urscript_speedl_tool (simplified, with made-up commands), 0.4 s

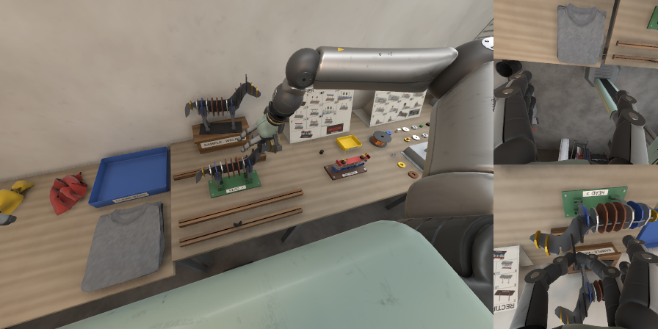R 57 459 451, -20 94 27, -95 -12 -30, 0, tips 0 -10 144, 23 78 145, 0 6 145, -23 80 145. L -507 294 77, 0 100 0, 96 0 28, 126, tips 0 76 145, 23 -74 147, 0 -74 147, -23 -74 147. Base. Head -16 53. Camera 754, 0 80 60, 100 0 0

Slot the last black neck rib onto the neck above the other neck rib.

right: speedl(in_tool([0.008, -0.004, 0.023, 0.00, 0.00, 0.00]), a=5)
right: rq_move(255)
right: set_thumb([0.000, 0.000, 0.000])
right: set_index([0.000, 0.000, 0.000])
right: set_middle([0.000, 0.000, 0.000])
right: set_ring([0.000, 0.000, 0.000])
left: speedl(in_tool([0.000, 0.000, 0.000, 0.00, 0.00, 0.00]), a=5)
left: rq_move(0)
left: set_thumb([0.000, 0.000, 0.000])
left: set_index([0.000, 0.000, 0.000])
left: set_middle([0.000, 0.000, 0.000])
left: set_ring([0.000, 0.000, 0.000])
set_base([0.000, 0.000, 0.000])
set_head([0.00, 0.00])
